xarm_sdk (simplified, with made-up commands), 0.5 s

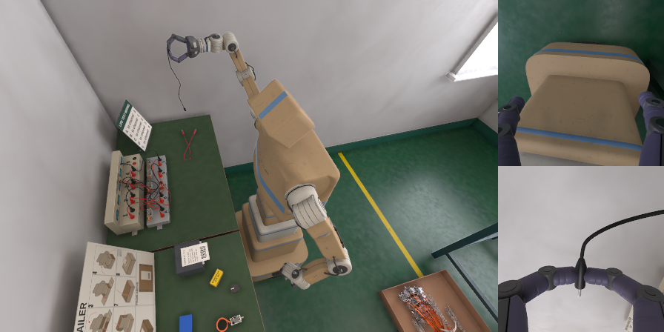R 410 -523 1376, 97 22 6, 4 9 -100, 4, tips 0 -11 129, 0 10 130. L 26 314 502, -13 -23 -96, 99 7 -15, 126, tips 0 75 146, 0 -74 147. Base. Camera 342 563 1890, -18 -58 -80, -96 27 2
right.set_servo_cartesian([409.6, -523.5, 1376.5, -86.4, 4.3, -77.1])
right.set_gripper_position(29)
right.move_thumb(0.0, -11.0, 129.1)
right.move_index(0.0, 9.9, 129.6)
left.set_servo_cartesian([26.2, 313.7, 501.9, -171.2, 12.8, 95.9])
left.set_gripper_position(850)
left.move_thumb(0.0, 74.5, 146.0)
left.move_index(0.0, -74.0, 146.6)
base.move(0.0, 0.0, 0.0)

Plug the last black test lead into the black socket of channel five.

right.set_servo_cartesian([409.7, -523.4, 1376.5, -86.4, 4.3, -77.1])
right.set_gripper_position(0)
right.move_thumb(0.0, 2.8, 119.4)
right.move_index(0.0, -12.1, 114.0)
